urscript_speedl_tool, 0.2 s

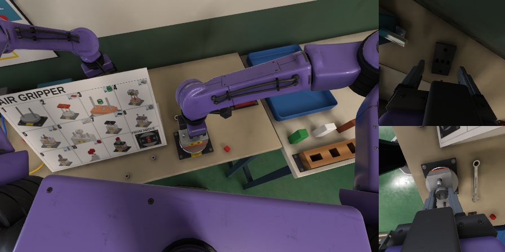R 13 574 234, 0 100 0, -25 0 97, 30. L -328 622 466, 0 100 0, 85 0 53, 80. Base. Head 6 66. Camera 680, 0 91 41, 100 0 0

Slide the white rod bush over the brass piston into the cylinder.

speedl(in_tool([0.001, -0.002, 0.021, 0.00, 0.00, 0.00]), a=5) # right
rq_move(200) # right
speedl(in_tool([0.000, 0.000, 0.000, 0.00, 0.00, 0.00]), a=5) # left
rq_move(39) # left
set_base([0.000, 0.000, 0.00])
set_head([0.00, 0.00])
